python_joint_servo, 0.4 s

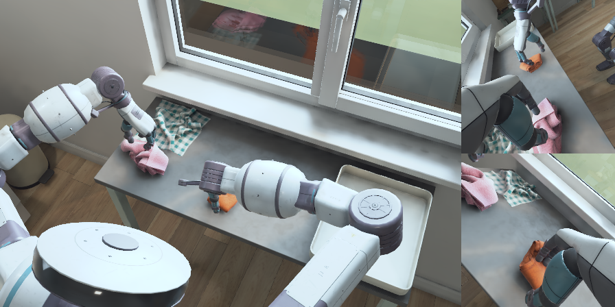R joints 124 24 -106 114 57 -70 84, 638 92 42, -15 -4 -99, 95 26 -16, 66, tips 22 15 154, 30 101 155, 6 101 155. L joints 100 67 -63 98 101 -84 -55, 680 407 133, -3 24 -97, -13 96 24, 19, tips 21 -31 153, 23 -86 154, 9 -54 93. Torso joints 369. Base. Camera -31 -322 1315, 53 29 -80, 42 -91 -4
right.servo_j([2.162, 0.420, -1.858, 1.993, 0.986, -1.221, 1.471])
right.gripper.move(0.066)
right.move_thumb(0.022, 0.015, 0.154)
right.move_index(0.030, 0.101, 0.155)
right.move_middle(0.006, 0.101, 0.155)
left.servo_j([1.740, 1.174, -1.103, 1.702, 1.764, -1.462, -0.953])
left.gripper.move(0.019)
left.move_thumb(0.021, -0.031, 0.153)
left.move_index(0.023, -0.086, 0.154)
left.move_middle(0.009, -0.054, 0.093)
torso.move(0.369)
base.move(0.000, 0.000, 0.000)

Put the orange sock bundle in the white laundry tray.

right.servo_j([2.157, 0.420, -1.861, 1.991, 0.981, -1.220, 1.471])
right.move_thumb(0.022, 0.014, 0.154)
left.move_thumb(0.022, -0.030, 0.153)
left.move_index(0.023, -0.086, 0.155)
left.move_middle(0.008, -0.054, 0.093)
